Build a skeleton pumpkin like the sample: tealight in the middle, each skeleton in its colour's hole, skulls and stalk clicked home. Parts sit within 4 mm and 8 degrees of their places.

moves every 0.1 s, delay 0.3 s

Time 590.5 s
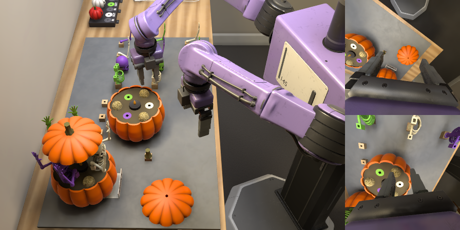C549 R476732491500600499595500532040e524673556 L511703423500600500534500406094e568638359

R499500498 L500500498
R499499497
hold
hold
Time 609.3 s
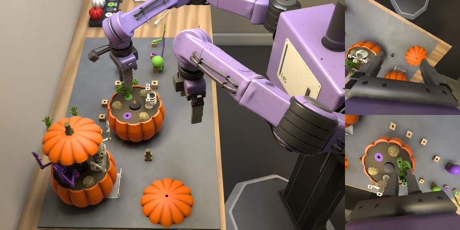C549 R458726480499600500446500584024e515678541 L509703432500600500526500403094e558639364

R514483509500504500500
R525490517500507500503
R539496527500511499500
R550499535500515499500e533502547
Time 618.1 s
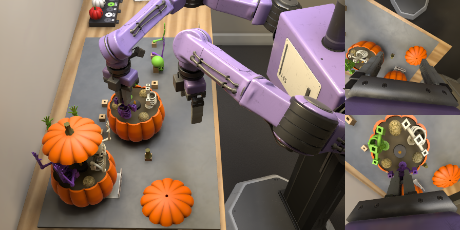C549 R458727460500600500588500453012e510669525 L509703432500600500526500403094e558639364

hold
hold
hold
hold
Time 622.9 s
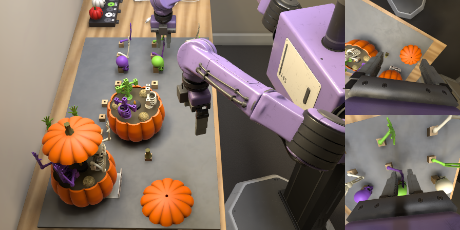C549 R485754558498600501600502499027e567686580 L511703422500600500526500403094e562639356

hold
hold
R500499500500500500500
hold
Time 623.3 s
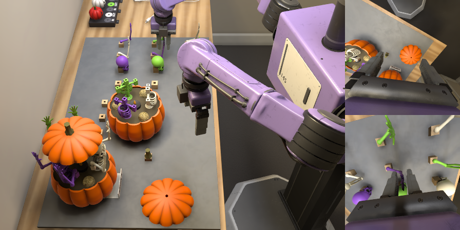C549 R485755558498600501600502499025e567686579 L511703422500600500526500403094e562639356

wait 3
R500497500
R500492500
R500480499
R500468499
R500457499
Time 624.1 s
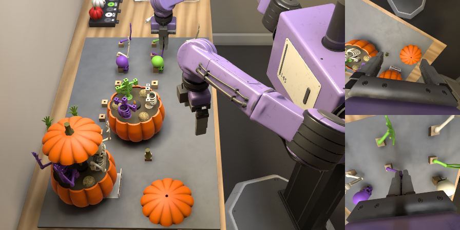C549 R485755558497600501600503499007e567686580 L511703422500600500526500403094e562639356

R499451498500501500500
R497447491500505500500
R493445481500511500500
R486445464500520499500
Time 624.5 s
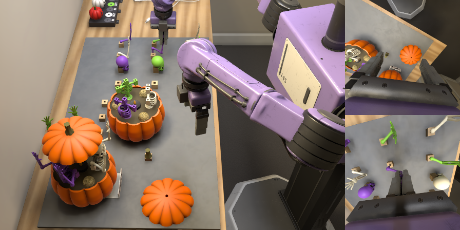C549 R485747558497600501600503499007e568686580 L511703422500600500526500403094e562639356

R480444450500528499500
R475445437500534499500
R473446430499539499500
R472452427499541499500
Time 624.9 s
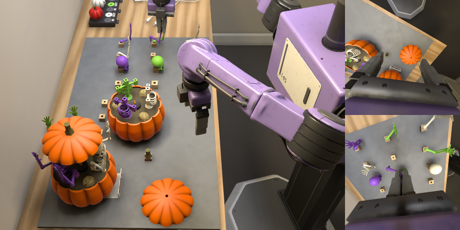C549 R484732555497600501600503492007e565684579 L511703422500600500526500403094e562639356

R471459426499542499500
R471472426499542500500e446473461
R471484425499543500500e449477457
R471493425499543500500e454478454
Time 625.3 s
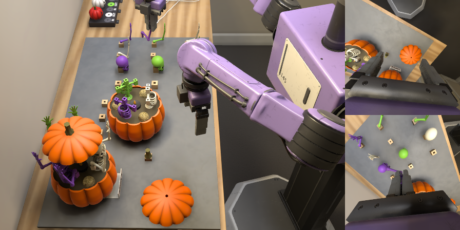C549 R475713534499600502588502453007e548676573 L511703422500600500526500403094e562639356

R471498425499543500500e457480450
R471500425499543500500
R471500425499542501500
R471501425499542501500
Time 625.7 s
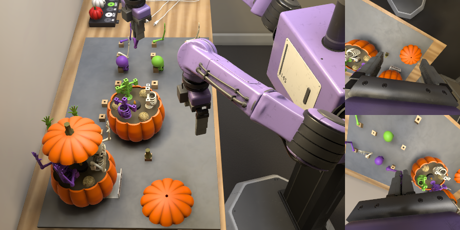C549 R466706510500600502558501419007e531668560 L511703422500600500526500403094e562639356

R470501426499542501500
R470501426499543501500e476489427
R471501428499542502500e480495424
R474505435499537502500
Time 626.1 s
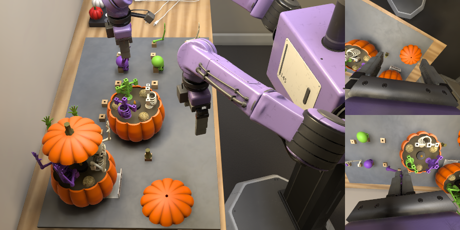C549 R457706487501600501517501401007e519661542 L511703422500600500526500403094e562639356

R478509445499531502500
R484513462499522501500
R489513477499514501500
R494510490500508501500
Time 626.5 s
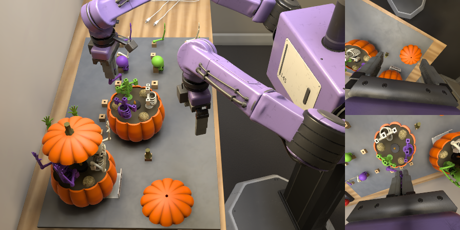C549 R448706465501600500473501404007e512658519 L511703422500600500526500403094e562639356

hold
hold
hold
hold
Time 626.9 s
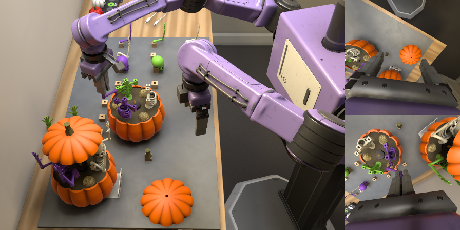C549 R444710454500600500454500411007e510660506 L511703422500600500526500403094e562639356

hold
R499500500
R499502501
R499504500
R500506500
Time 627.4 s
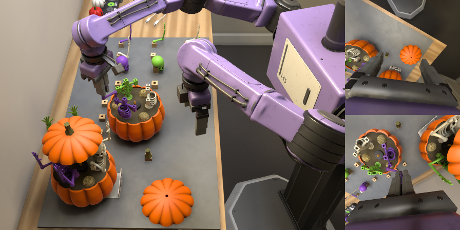C549 R444710454500600500453500412007e510661506 L511703422500600500526500403094e562639356

R500506500
R500507500
R500507500
R500507500
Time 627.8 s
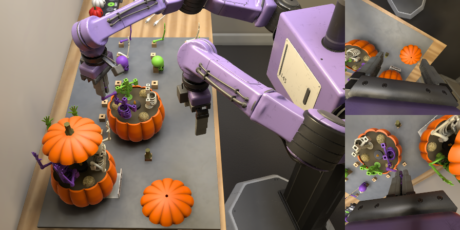C549 R444712454500600500453500412007e510661506 L511703422500600500526500403094e562639356

R500507500
R501507500
R501507500
R501507500
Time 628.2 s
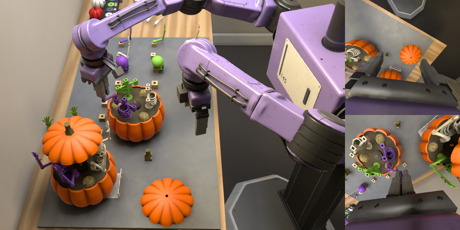C549 R444713454500600500453500412007e510662506 L511703422500600500526500403094e562639356

R500507500
hold
R500503500
hold
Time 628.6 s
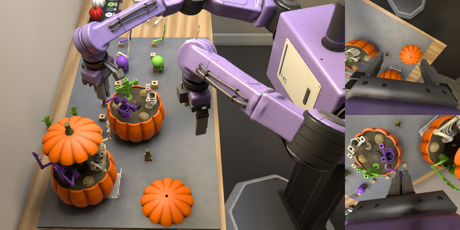C549 R444716454500600500453500412007e510662506 L511703422500600500526500403094e562639356

hold
R500501500499500500519
hold
hold
R500500500500500500500
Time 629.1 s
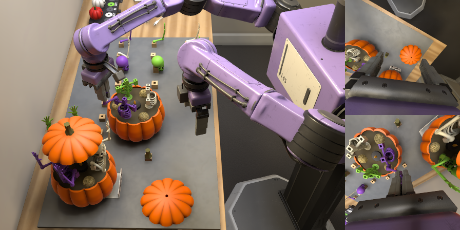C549 R444717454500600500453500412007e510663506 L511703422500600500526500403094e562639356

R500499500
R500497500
R500492500
R500480500e501495498
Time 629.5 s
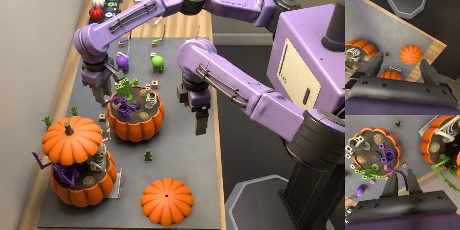C549 R444717454500600499453499412026e510663507 L511703422500600500526500403094e562639356

R501468500e503491496
R501458500e504488493
R501456501
R502463505500501500500
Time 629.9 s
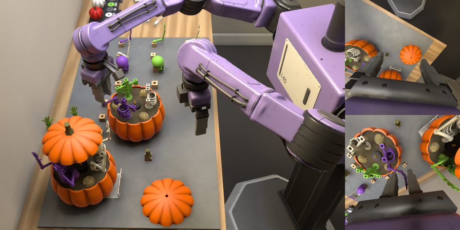C549 R444715454500600500453500412026e510662506 L511703422500600500526500403094e562639356

R504474512500503500500
R509486527500506500500
R513493542500510500500
R519497558500514500500e512489567
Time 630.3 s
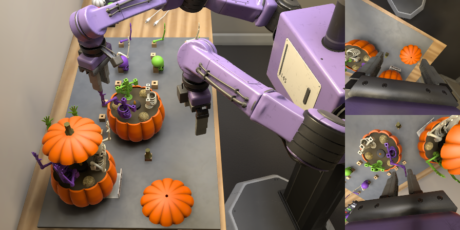C549 R444702455500600500453500412026e511658504 L511703422500600500526500403094e562639356

R523499568499517500500e517493575
R525500573499518499500e523497576
R526500575499519499500e527500572
R526501576500519499500e531503567
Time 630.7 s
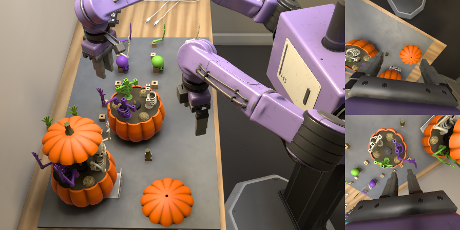C549 R447699465499600500445499416026e513654517 L511703422500600500526500403094e562639356

R526501576500519499500e534507562
R526501576500519499500e537511558
R526501576500519499500e538516554
R526504577500519499500
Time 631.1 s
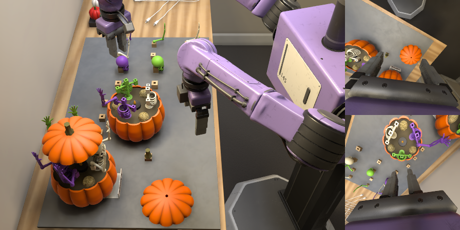C549 R455699488499600499430498429026e521653540 L511703422500600500526500403094e562639356

R525509576500519500500
R525520577500519500500
R525530577500519500500
R526542577500519499500
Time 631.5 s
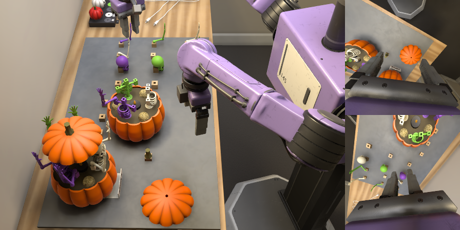C549 R463699512499600498417498444026e533657558 L511703422500600500526500403094e562639356

R526550576500519499500
R526555576500519499500
R526557576501519500500
R526557576501519500500
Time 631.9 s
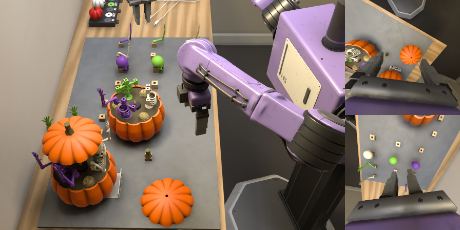C549 R470706535498600498407497463026e546669571 L511703422500600500526500403094e562639356

R526556575501518500500
R523551569501517500500
R520544559501514500500
R514532542501510500500
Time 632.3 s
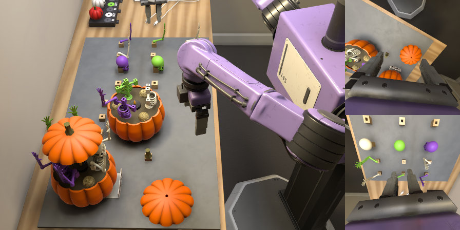C549 R477721556497600498402497479026e560686578 L511703422500600500526500403094e562639356

R510520526501506499500
R505510513
hold
R501501502500501500500
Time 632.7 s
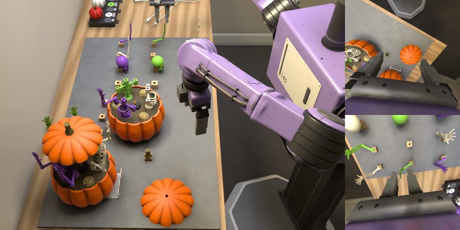C549 R484737578497600498400497498026e569697578 L511703422500600500526500403094e562639356

hold
hold
hold
R500503501
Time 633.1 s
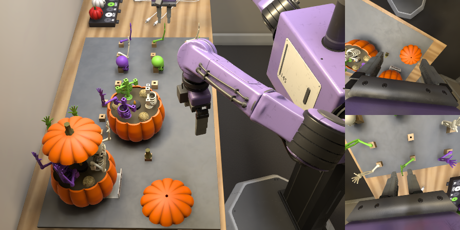C549 R486740581497600499400497501026e570698578 L511703422500600500526500403094e562639356

R499507501
R500517501
R500526501
R500533501
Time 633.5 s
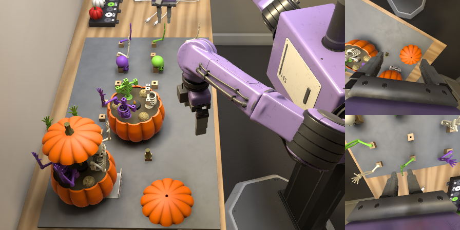C549 R486740581497600499400497501026e570698578 L511703422500600500526500403094e562639356

R500535500
R500529500
R500520500
R500511500
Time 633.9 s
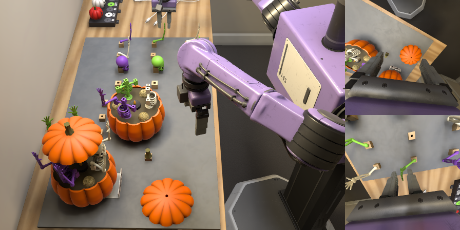C549 R486748581497600498400497501026e571699578 L511703422500600500526500403094e562639356

hold
hold
R500500500501500500480
hold
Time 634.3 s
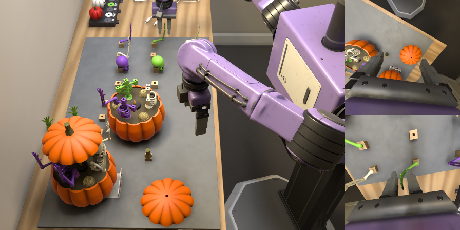C549 R485755582497600498400497501026e571699578 L511703422500600500526500403094e562639356

hold
R500499500500500500500
hold
hold
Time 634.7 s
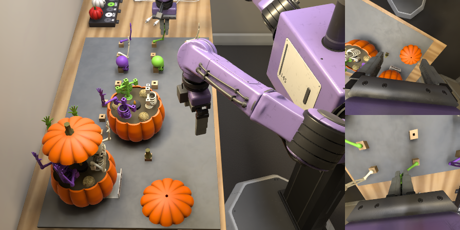C549 R485755581497600499400497501008e571699578 L511703422500600500526500403094e562639356

hold
R500496500
R500492500
R500480500
R500468500
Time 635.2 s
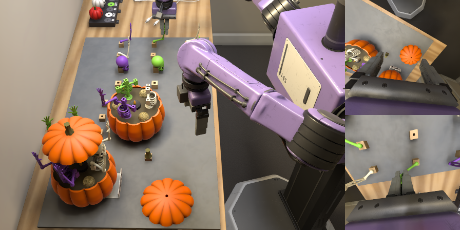C549 R485755581497600499400497501007e571699578 L511703422500600500526500403094e562639356

R500456499
R499449497500498500500
R496445489500493500500
R491444478500487500500
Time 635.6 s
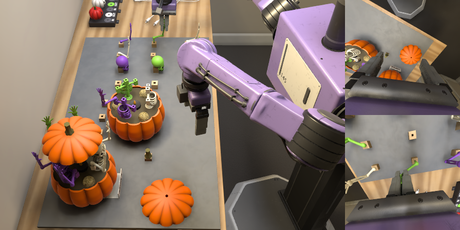C549 R485749582497600499400497501007e571698578 L511703422500600500526500403094e562639356

R483444462500477500500
R477444448500468499500
R472443436500460499500
R469444429501456499500
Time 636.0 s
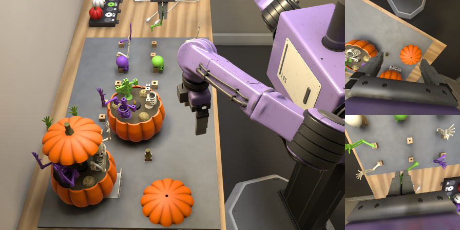C549 R484732578497600499400497493007e569694579 L511703422500600500526500403094e562639356

R468449426501454500500
R468457425500453500500
R468471425500453500500
R468483425500453500500
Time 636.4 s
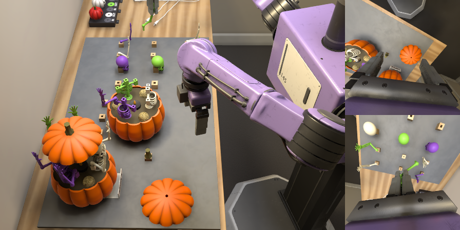C549 R475714559499600499412498453007e558682577 L511703422500600500526500403094e562639356

R467493425500453500500
R467498425500453500500
R467500425500453500500
R467500425500453501500
